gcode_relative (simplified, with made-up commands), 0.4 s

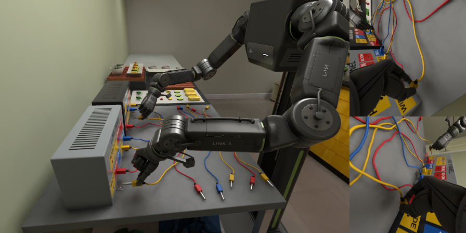R 593 -108 54, 56 -14 -81, 8 99 -12, 3, tips 14 28 104, 14 49 105, 6 38 53, -9 36 47, -18 35 43. L 590 312 57, 55 31 -78, -11 95 30, 3, tips 14 -27 104, 15 -49 105, 5 -37 53, -8 -35 47, -19 -35 43. Base. Camera 542 731 460, -11 -89 -44, -99 11 2

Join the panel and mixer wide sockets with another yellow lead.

T1 G91 G1 X6.0 Y0.2 Z-7.3 A0.1 B-0.1 C2.4 S0.0
T2 G91 G1 X6.2 Y-0.7 Z-6.1 A0.5 B0.2 C-2.6 S0.0
